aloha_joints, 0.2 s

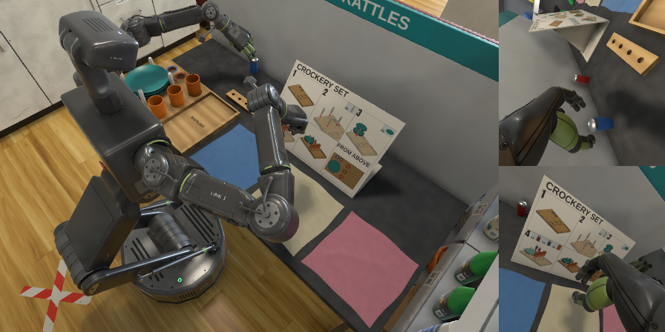R joints 127 71 -102 128 -100 86 -114, 414 -287 1019, 0 1 -100, 98 -18 0, 21, tips 15 29 124, 24 65 125, 7 65 125, -10 40 66, -21 39 59. L joints 85 42 -77 70 102 -55 -69, 653 206 924, 48 7 -88, -15 99 0, 56, tips 15 -12 124, 24 -82 126, 6 -82 125, -10 -40 66, -21 -39 59. Torso joints 323. Base. Camera -82 -699 1753, 37 44 -82, 77 -64 0
[1.488, 0.727, -1.347, 1.222, 1.781, -0.968, -1.197, 0.58, 0.015, -0.012, 0.124, 0.024, -0.082, 0.126, 0.006, -0.082, 0.125, -0.010, -0.040, 0.066, -0.021, -0.039, 0.059, 2.224, 1.247, -1.782, 2.226, -1.745, 1.501, -1.998, 0.22, 0.015, 0.029, 0.124, 0.024, 0.065, 0.125, 0.007, 0.065, 0.125, -0.010, 0.040, 0.066, -0.021, 0.039, 0.059, 0.323, 0.000, 0.000, 0.000]

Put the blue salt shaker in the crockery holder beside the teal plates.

[1.465, 0.697, -1.319, 1.154, 1.818, -0.983, -1.334, 0.58, 0.015, -0.012, 0.124, 0.024, -0.082, 0.125, 0.006, -0.082, 0.125, -0.010, -0.040, 0.066, -0.021, -0.039, 0.060, 2.225, 1.248, -1.782, 2.227, -1.744, 1.501, -1.998, 0.22, 0.015, 0.029, 0.124, 0.024, 0.065, 0.125, 0.007, 0.066, 0.124, -0.010, 0.040, 0.065, -0.021, 0.039, 0.060, 0.323, 0.000, 0.000, 0.000]
